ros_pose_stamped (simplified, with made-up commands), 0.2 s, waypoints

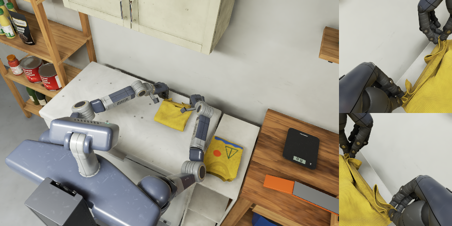R 750 -110 53, 26 17 -95, 80 51 31, 0, tips 16 44 121, 21 59 125, 3 57 125, -12 52 122, -28 54 109. L 740 61 51, 28 -13 -95, -86 41 -31, 0, tips 13 -43 124, 23 -53 126, 4 -47 124, -13 -47 122, -28 -48 109. Base. Camera -236 -373 1211, 59 24 -77, 44 -90 5
right_pose: {position: {x: 0.7499, y: -0.1095, z: 0.0527}, orientation: {x: 0.474, y: 0.866, z: 0.139, w: 0.076}}
right_gripper: {position: 0.0000}
right_thumb: {thumb_x: 0.0157, thumb_y: 0.0445, thumb_z: 0.1215}
right_index: {index_x: 0.0206, index_y: 0.0588, index_z: 0.1252}
right_middle: {middle_x: 0.0034, middle_y: 0.0567, middle_z: 0.1250}
right_ring: {ring_x: -0.0121, ring_y: 0.0522, ring_z: 0.1217}
right_little: {little_x: -0.0275, little_y: 0.0539, little_z: 0.1095}
left_pose: {position: {x: 0.7397, y: 0.0609, z: 0.0514}, orientation: {x: -0.528, y: 0.835, z: -0.131, w: 0.084}}
left_gripper: {position: 0.0000}
left_thumb: {thumb_x: 0.0133, thumb_y: -0.0433, thumb_z: 0.1244}
left_index: {index_x: 0.0225, index_y: -0.0530, index_z: 0.1264}
left_middle: {middle_x: 0.0043, middle_y: -0.0470, middle_z: 0.1244}
left_ring: {ring_x: -0.0128, ring_y: -0.0472, ring_z: 0.1220}
left_little: {little_x: -0.0279, little_y: -0.0485, little_z: 0.1092}
base: {forward: 0.0000, left: 0.0000, turn_left: 0.000}

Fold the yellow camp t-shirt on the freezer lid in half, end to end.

right_pose: {position: {x: 0.7499, y: -0.1095, z: 0.0487}, orientation: {x: 0.474, y: 0.866, z: 0.138, w: 0.076}}
right_thumb: {thumb_x: 0.0181, thumb_y: 0.0652, thumb_z: 0.1112}
right_index: {index_x: 0.0199, index_y: 0.0417, index_z: 0.1182}
right_middle: {middle_x: 0.0041, middle_y: 0.0490, middle_z: 0.1215}
right_ring: {ring_x: -0.0121, ring_y: 0.0530, ring_z: 0.1217}
left_pose: {position: {x: 0.7395, y: 0.0622, z: 0.0479}, orientation: {x: -0.529, y: 0.834, z: -0.131, w: 0.084}}
left_thumb: {thumb_x: 0.0185, thumb_y: -0.0748, thumb_z: 0.1086}
left_index: {index_x: 0.0189, index_y: -0.0314, index_z: 0.1172}
left_middle: {middle_x: 0.0049, middle_y: -0.0406, middle_z: 0.1210}
left_little: {little_x: -0.0278, little_y: -0.0484, little_z: 0.1092}
base: {forward: -0.0002, left: 0.0000, turn_left: 0.000}
